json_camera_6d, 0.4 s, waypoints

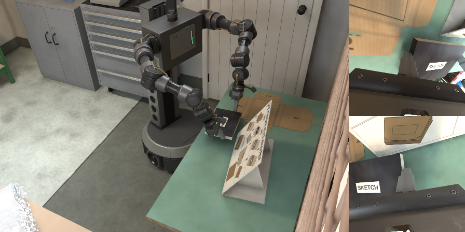R 251 108 1778, 55 64 54, -28 75 -60, 0. L 346 -32 1937, -9 95 31, -37 26 -89, 0. Base. Camera 2062, -6 -76 -65
{"right": {"position": [0.251, 0.108, 1.778], "rotation": [0.788, -0.173, -0.591, -0.283, 0.752, -0.596], "gripper": 0.000}, "left": {"position": [0.346, -0.032, 1.937], "rotation": [0.925, 0.195, -0.325, -0.369, 0.260, -0.893], "gripper": 0.000}, "base": [0.000, 0.000, 0.000]}

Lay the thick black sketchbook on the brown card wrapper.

{"right": {"position": [0.254, 0.103, 1.781], "rotation": [0.789, -0.176, -0.588, -0.268, 0.763, -0.588], "gripper": 0.000}, "left": {"position": [0.342, -0.032, 1.933], "rotation": [0.924, 0.198, -0.326, -0.369, 0.241, -0.898], "gripper": 0.000}, "base": [0.000, 0.000, 0.013]}
